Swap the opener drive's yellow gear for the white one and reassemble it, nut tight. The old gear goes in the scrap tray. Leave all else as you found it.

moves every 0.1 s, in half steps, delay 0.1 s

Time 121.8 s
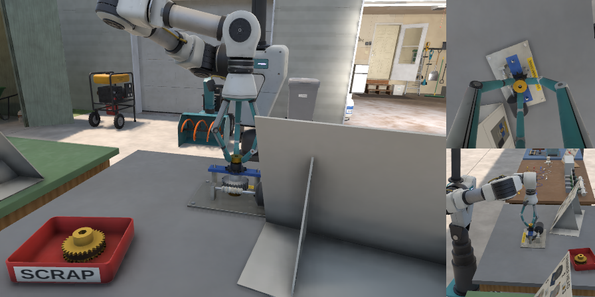C518 R511557411500600500589500547027t500479699i517509699m482509699e432466453

R502498500500662500500m506496498
R502498500500662500500t500506498i493497497m508495497e517456513
R502498500500660500500i494497498m507495498
R502498502500660500500t500505499m506495498e525452513
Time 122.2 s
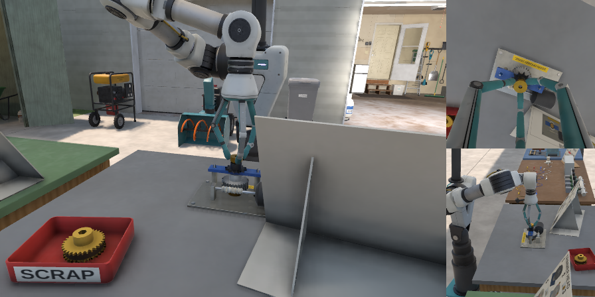C518 R511557411500600500588500453027t500480699i517510699m482510699e434459455

R502498502500662500500t500505499i492497498m507494498
R502498502500662500500i493497498e531448516
R502498502500662500500i491496497m508493497
R502498502500662500500t500506498i490495497m509493497e537446518
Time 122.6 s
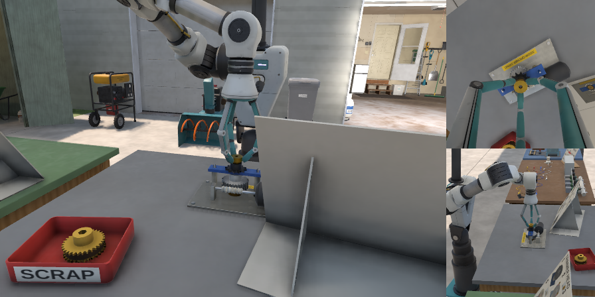C518 R511557411500600500521500402027t500480699i517510699m482510699e439451457

R502498502500662500500
R502498502500662500500t500506498m509492497e549442521
R502498502500662500500
R502498502500662500500e563440524
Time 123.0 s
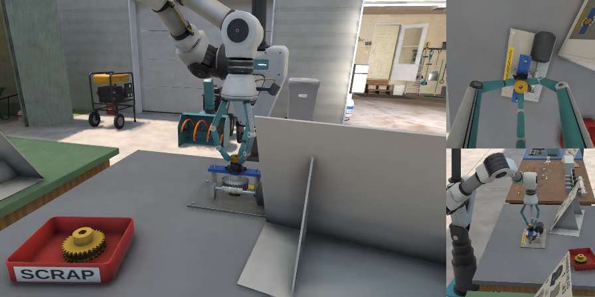C518 R511557411500600500448500415027t500481699i517510699m483510699e445443460

R504498502500654500500
R504498502500614500500
hold
R502498502
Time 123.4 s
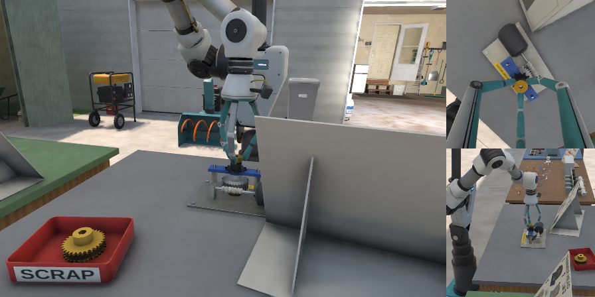C518 R511557411500600500401500484027t500481699i517510699m483510699e455434464

Ri488496497
hold
Rt500505499i490497497m506494497
R504498502500496502500t500504499i492497498m505495498
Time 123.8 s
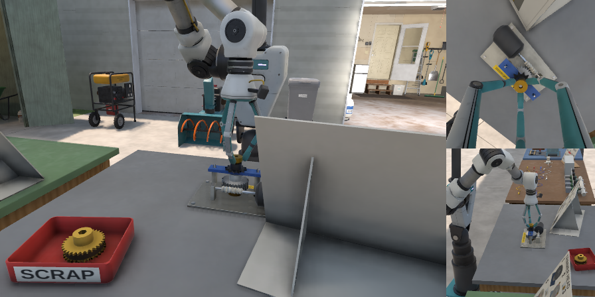C518 R511557411500600500400500491027t500480699i517510699m483510699e456433464

R504498502500478502500t500501499i497499499m502498499
R504498502500450500500t500499500i501500500m499500500
R502498502500414500500t500499500i501500500m499501500e457534485
R502498502500382500500t500498500i502500500m499501500
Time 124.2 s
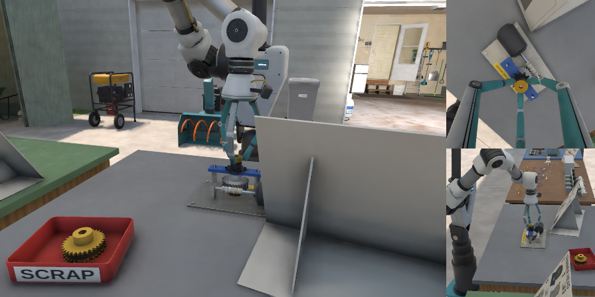C518 R511557411500600500403500477030t500479699i519512700m481510699e455434464

R502498500500360500500t500497500m498502500e441554479
R502498500500350500500t500498500
R502498500500346500500t500499500e445560479
R502498500500346500500i501501500
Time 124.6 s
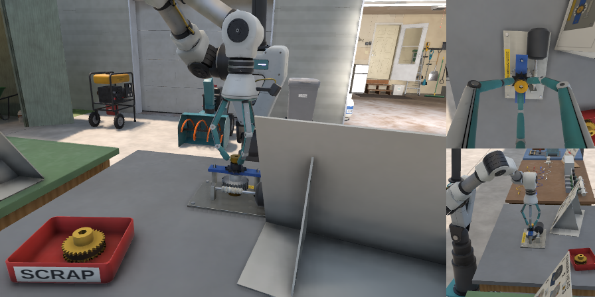C518 R511557411500600500443500418034t500477699i520512700m479512699e447441461

R502498502500346500500e457558481
R502498502500346500500t500499501i501501500m499500500
R502500502500344500500i501500500e469554482
R504498500500344500500
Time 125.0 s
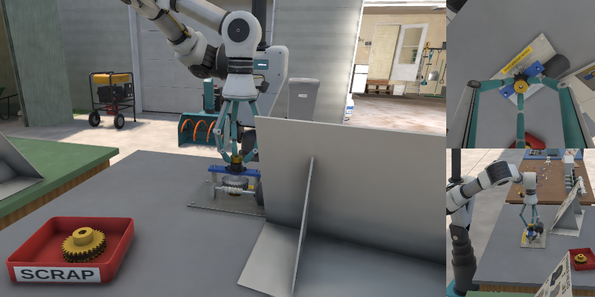C518 R511557411500600500522500403036t500476699i521513700m479512699e439450458

R504498500500344500500e477548485
R502498500500344500500
R502500502500346502500
R502500502500344500500e477546491
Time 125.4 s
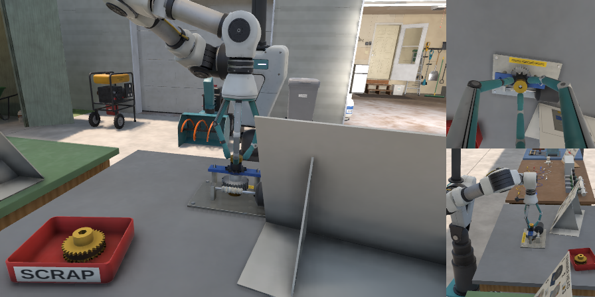C518 R511557411500600500582500443037t500476700i522512700m478512699e435458456

R504498502500344500500
R502498500500344500500e484540491
R502498500500346500500
R502498500500346500500e484536493
